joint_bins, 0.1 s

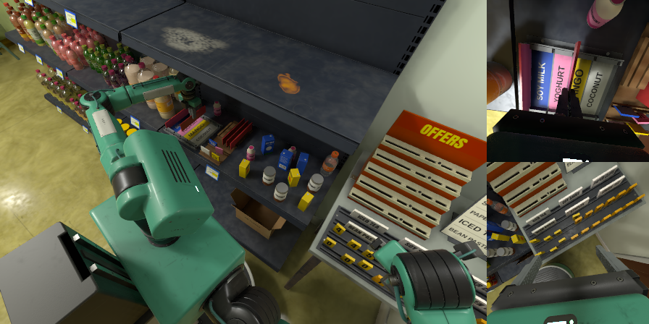R joints 128 85 -76 132 -73 113 -120, 357 -409 372, 41 -9 -91, -21 -98 0, 110. L joints 85 83 -88 96 89 -87 22, 506 580 76, 0 0 -100, 16 -99 0, 3. Torso joints 446. Base. Camera 40 -248 916, 43 41 -81, 71 -70 2

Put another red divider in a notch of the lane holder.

128 128 128 128 128 128 128 255 127 132 129 126 128 129 122 0 128 128 128 128
